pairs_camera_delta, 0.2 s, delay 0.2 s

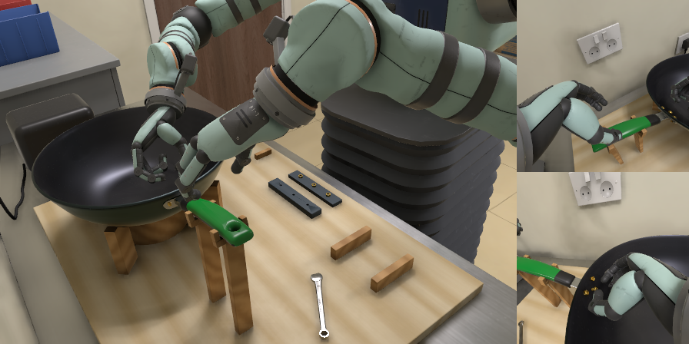R -126 8 678, 54 82 -20, -82 45 -34, 8, tips 14 24 90, 15 54 92, 5 36 62. L -48 4 512, -20 55 81, 81 -37 45, 46, tips 12 -10 105, 18 -69 105, 3 -69 105. Base. Camera 1397, -7 -83 -56

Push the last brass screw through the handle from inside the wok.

R: position x=-6 y=-9 z=+4 rotation rx=+5.2 ry=+13.0 rz=-7.3 grip=+1 thumb thumb_x=+0 thumb_y=+0 thumb_z=+0 index index_x=+0 index_y=+0 index_z=+0 middle middle_x=+0 middle_y=+0 middle_z=+0 | L: position x=+0 y=+0 z=+0 grip=+1 thumb thumb_x=+0 thumb_y=+1 thumb_z=+0 index index_x=+0 index_y=+0 index_z=+0 middle middle_x=+0 middle_y=+0 middle_z=+0 | base forward=+0 left=+0 turn_left=+0.0
